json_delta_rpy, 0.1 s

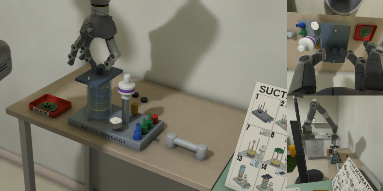R 453 -232 224, 0 0 -100, 26 97 0, 29, tips 0 -29 175, 30 95 176, 0 24 177, -30 95 176. Base. Camera -741 -644 782, 86 18 -47, 24 -97 6

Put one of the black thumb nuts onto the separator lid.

{"arm": {"position": {"x": 6.7, "y": -3.5, "z": 9.8}, "rotation": {"roll": 0.0, "pitch": 0.0, "yaw": 1.0}, "grip": 0.21, "index": {"index_x": 0.0, "index_y": 5.1, "index_z": -3.5}, "ring": {"ring_x": 0.0, "ring_y": 3.3, "ring_z": -2.5}}}
